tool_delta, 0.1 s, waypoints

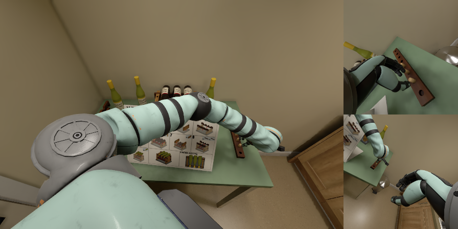R 416 289 2, 0 100 0, 33 0 94, 26, tips 12 20 105, 20 59 105, 6 59 105. L 350 568 339, -1 100 1, -11 1 -99, 24, tips 13 -21 104, 20 -58 105, 5 -58 106. Base. Head 42 46. Camera 640, -1 73 68, 100 2 0

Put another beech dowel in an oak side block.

R500500500500500500501t500499500m500501500 L501501533500501501501t500500500i500500500m500500500 B500500499 E496500
